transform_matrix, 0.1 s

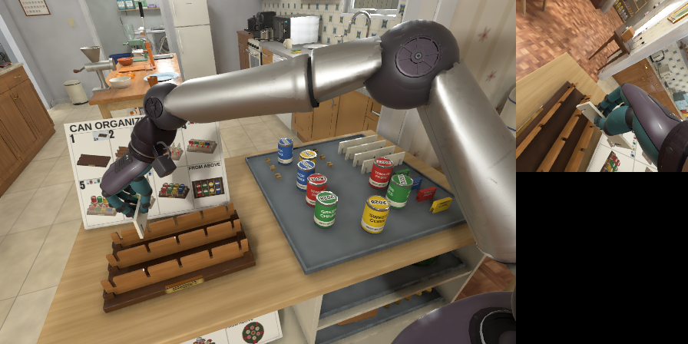R 484 520 177, 18 0 -98, -7 100 -1, 2, tips 15 36 124, 22 53 126, 4 53 124, -13 49 122, -28 50 109. Base. Camera 32 382 528, 79 -22 -57, -30 -95 -5
matrix: -0.982 -0.067 0.177 0.484 -0.068 0.998 -0.002 0.520 -0.177 -0.014 -0.984 0.177; gripper: 0.002; thumb: 0.015 0.036 0.124; index: 0.022 0.053 0.126; middle: 0.004 0.053 0.124; ring: -0.013 0.049 0.122; little: -0.028 0.050 0.109
base: 0.000 0.000 0.000

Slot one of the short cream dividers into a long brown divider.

matrix: -0.972 -0.154 0.176 0.454 -0.154 0.988 0.012 0.584 -0.175 -0.015 -0.984 0.157; gripper: 0.000; thumb: 0.014 0.047 0.120; index: 0.021 0.045 0.122; middle: 0.004 0.052 0.124; ring: -0.012 0.045 0.120
